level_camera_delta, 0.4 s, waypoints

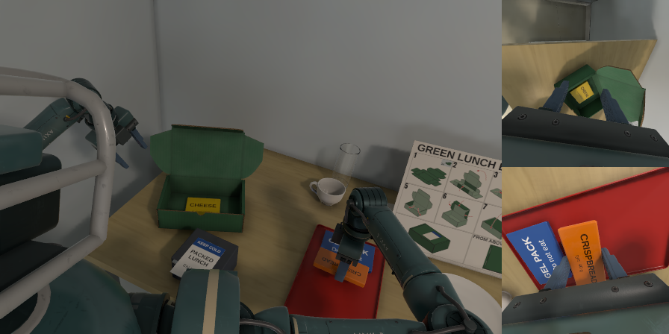R 287 662 524, 1 100 0, -43 0 -90, 57. L -258 529 737, 32 90 31, 53 -44 72, 60. Base. Camera 719, 6 59 80, 100 -9 0

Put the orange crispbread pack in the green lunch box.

R427450544500489500496 L500500500 B500500500
